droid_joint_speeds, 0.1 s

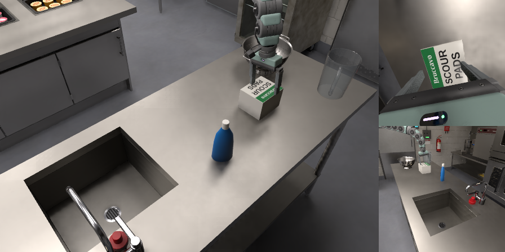R joints -26 27 -16 -1 -1 -24 55, 511 540 1039, -1 12 -99, 6 -99 -12, 110. Torso joints 525. Base. Camera 1374 1124 1822, -44 -55 -72, -78 63 0

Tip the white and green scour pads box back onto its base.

[0.04, 0.00, -0.02, -0.01, 0.00, 0.01, 0.01, 0.00, -0.001, 0.000, 0.000, 0.00]
